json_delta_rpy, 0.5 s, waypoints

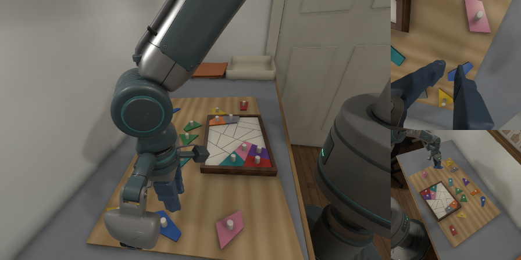R 416 475 75, 0 -1 -100, -50 86 -1, 24. Base. Camera 222 606 428, 52 -62 -59, -80 -59 -8

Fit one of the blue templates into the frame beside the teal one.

{"arm": {"position": {"x": 7.2, "y": 38.5, "z": -19.0}, "rotation": {"roll": 0.6, "pitch": -0.7, "yaw": -10.0}}, "base": {"forward": 0.2, "left": -0.2, "turn_left": 0.0}}
